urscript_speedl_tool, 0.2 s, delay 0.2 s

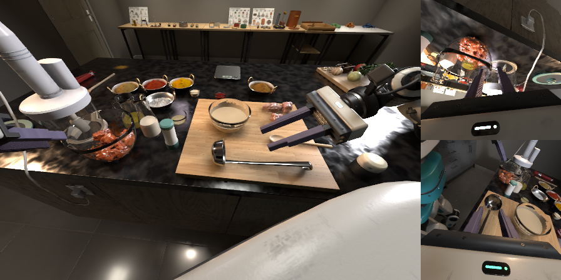R 153 264 255, -86 51 -4, -12 -13 98, 45. L -420 270 252, -7 72 69, -90 26 -36, 38. Base. Head -22 47. Camera 402, 0 73 68, 100 0 0

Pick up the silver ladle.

speedl(in_tool([-0.079, -0.004, 0.048, -0.16, 0.07, 0.23]), a=5) # right
rq_move(165) # right
speedl(in_tool([0.000, 0.000, 0.000, 0.00, 0.00, 0.00]), a=5) # left
rq_move(180) # left
set_base([0.000, 0.000, 0.00])
set_head([0.00, 0.00])
